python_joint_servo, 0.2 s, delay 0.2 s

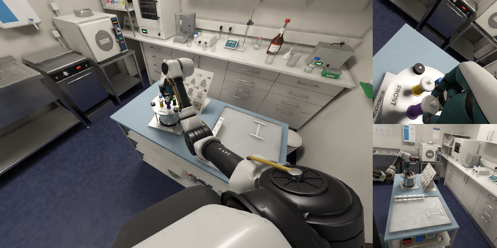R joints 48 1 82 21 -96 -24, 625 -177 241, 0 2 -100, 85 53 1, 15, tips 14 25 124, 15 65 125, 7 45 63, -10 43 56, -22 42 51. Torso joints 449. Base. Head -25 50. Camera 63 -36 688, 58 -27 -77, -42 -91 0
arm.servo_j([0.835, 0.018, 1.426, 0.358, -1.676, -0.415])
arm.gripper.move(0.015)
arm.move_thumb(0.014, 0.025, 0.124)
arm.move_index(0.015, 0.065, 0.125)
arm.move_middle(0.007, 0.045, 0.063)
arm.move_ring(-0.010, 0.043, 0.056)
arm.move_little(-0.022, 0.042, 0.051)
torso.move(0.449)
base.move(0.000, 0.000, 0.000)
head.move(-0.437, 0.871)

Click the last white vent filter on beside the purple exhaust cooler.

arm.servo_j([0.836, 0.020, 1.425, 0.360, -1.675, -0.415])
arm.gripper.move(0.001)
arm.move_thumb(0.017, 0.062, 0.108)
arm.move_index(0.022, 0.030, 0.108)
arm.move_little(-0.021, 0.042, 0.051)
head.move(-0.435, 0.872)
